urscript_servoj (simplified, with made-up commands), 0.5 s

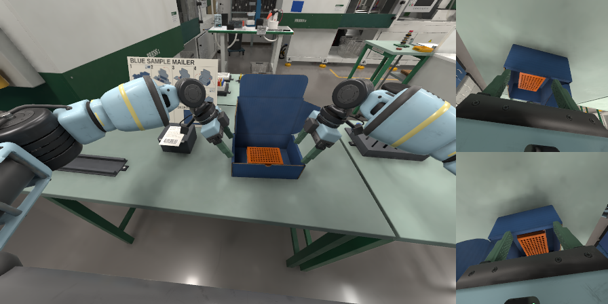R joints 109 40 -77 82 95 -87 -50, 581 -213 91, -1 26 -96, -100 -3 0, 84. L joints 114 27 -86 83 104 -67 -35, 574 34 106, 2 -51 -86, 100 5 0, 84. Torso joints 405. Base. Head 5 46. Camera 193 8 461, 69 6 -72, 9 -100 0
right: servoj([1.9042, 0.7068, -1.3431, 1.4395, 1.6579, -1.5263, -0.8813])
right: rq_move(61)
left: servoj([1.9882, 0.4730, -1.5004, 1.4506, 1.8165, -1.1626, -0.6023])
left: rq_move(60)
set_torso([0.405])
set_base([0.000, 0.000, 0.0000])
set_head([0.0858, 0.8029])

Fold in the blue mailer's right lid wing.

right: servoj([1.8798, 0.7581, -1.3282, 1.4547, 1.7265, -1.4581, -0.6851])
right: rq_move(154)
left: servoj([1.9385, 0.4554, -1.5126, 1.4253, 1.7858, -1.1267, -0.6233])
set_base([0.000, 0.000, -0.0001])
